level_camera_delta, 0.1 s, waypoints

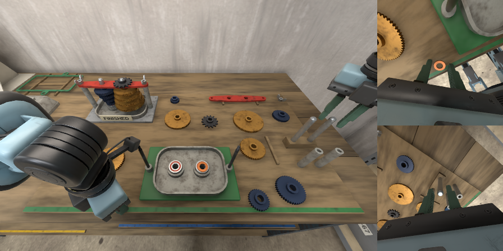R 371 263 255, 0 100 0, 71 0 -70, 29. L -167 370 88, -5 100 -5, 70 0 -72, 39. Base. Head 0 49. Camera 395, 0 75 66, 100 0 0

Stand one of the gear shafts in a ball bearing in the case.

R500512500501500499501 L500502500500501500465 B501500500 E499500
